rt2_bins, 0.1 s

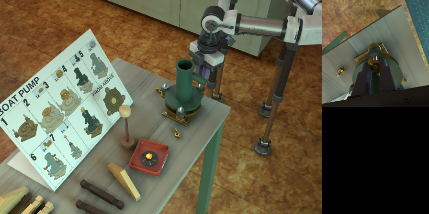R 597 -145 879, 10 -6 -99, 55 83 1, 16. Camera 1557 1 1787, -65 -19 -74, -29 96 0

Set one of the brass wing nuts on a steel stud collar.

0 128 128 126 128 128 128 255
